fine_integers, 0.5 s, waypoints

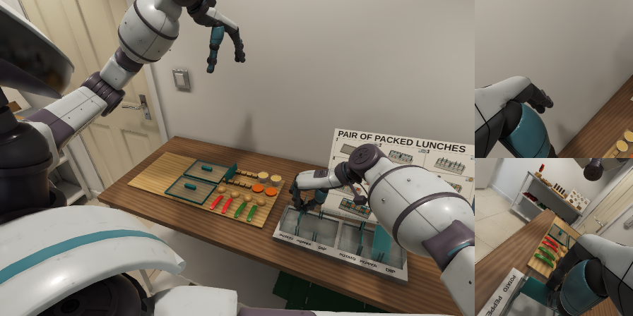R 651 -118 110, 2 20 -98, -28 94 18, 0, tips 22 47 152, 30 66 154, 5 67 154. L 720 239 488, 0 0 -100, -100 0 0, 119, tips 22 14 152, 30 -130 154, 6 -130 154. Base. Camera 88 -388 716, 59 57 -57, 66 -75 -6
65098,-11827,11010,-4292,30486,3010,0,2161,4739,15236,3030,6608,15442,545,6669,15426,71958,23944,48842,-22201,22197,34,11900,2153,1364,15191,2991,-12959,15360,582,-13010,15448,0,0,0

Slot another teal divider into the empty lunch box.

65444,-11631,7467,-4276,31070,2968,30,2258,5640,14930,2987,5985,15220,576,6356,15331,71949,23981,48813,-22206,22202,33,11900,2153,1364,15191,2991,-12959,15360,582,-13010,15449,-14,-15,2
